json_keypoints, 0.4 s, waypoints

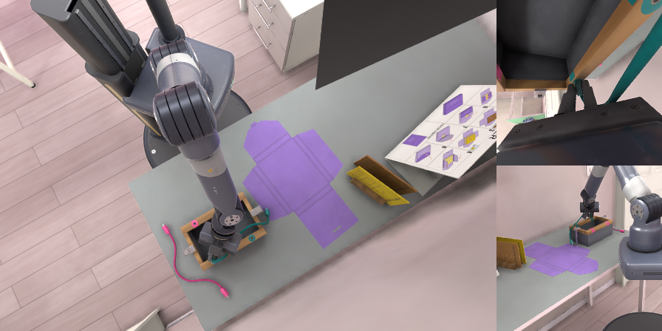R 332 -456 113, 1 -67 -75, 100 1 1, 16. Camera 396 -321 1142, -7 16 -99, 94 35 -1
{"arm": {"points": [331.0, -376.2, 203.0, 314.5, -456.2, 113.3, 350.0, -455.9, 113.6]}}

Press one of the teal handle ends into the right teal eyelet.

{"arm": {"points": [331.2, -376.1, 203.1, 304.6, -455.8, 113.1, 360.2, -455.4, 113.4]}}
